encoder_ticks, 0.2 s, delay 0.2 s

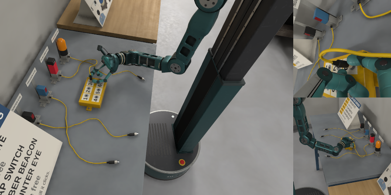R joints 35 -1 76 112 -69 68, 515 -40 58, 79 44 -43, -38 -20 -90, 28, tips 0 29 105, 16 9 148, -17 10 149. Torso joints 751. Base. Camera 409 663 856, -16 -58 -80, -99 10 12
2442,2039,2912,3327,1259,2822,28,0,29,105,16,9,148,-17,10,149,751,0,0,2048

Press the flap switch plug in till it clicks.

2442,2040,2911,3327,1260,2821,36,0,29,107,22,13,151,-22,12,152,751,0,0,2048
